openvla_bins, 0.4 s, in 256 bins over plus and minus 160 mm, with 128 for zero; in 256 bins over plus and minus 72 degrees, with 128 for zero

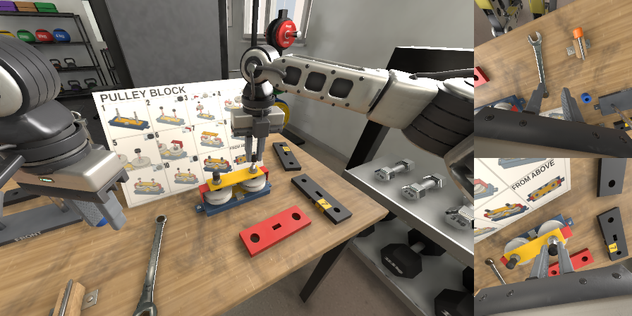R 43 -5 444, 0 81 58, 98 -11 15, 17. L -209 97 274, 0 81 59, -99 -9 12, 32. Base. Head 0 36. Camera 380, 0 -81 -58

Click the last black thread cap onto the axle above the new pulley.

129 136 134 128 128 128 1 128 128 128 128 128 128 75 128 128 128 128 128
